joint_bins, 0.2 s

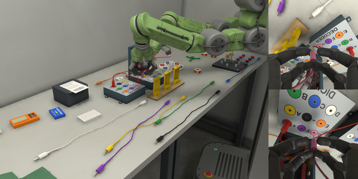R joints -47 13 55 41 131 103 90, 543 197 105, 46 8 -88, -23 97 -3, 12, tips 18 -14 131, 18 14 130, -18 7 144, -18 -7 144. L joints 37 -9 83 38 137 157 -63, 473 372 133, 14 -37 -92, 86 50 -7, 12, tips 18 14 131, 18 -14 130, -18 -5 140, -18 6 140. Torso joints 676. Base. Camera 52 1346 560, 39 -81 -43, -90 -43 0

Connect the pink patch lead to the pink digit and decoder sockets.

128 128 128 128 128 128 128 23 128 128 128 128 128 128 128 128 128 128 128 128 128 123 121 134 141 112 139 24 128 128 128 128 128 128 128 128 128 128 128 128 129 128 128 128
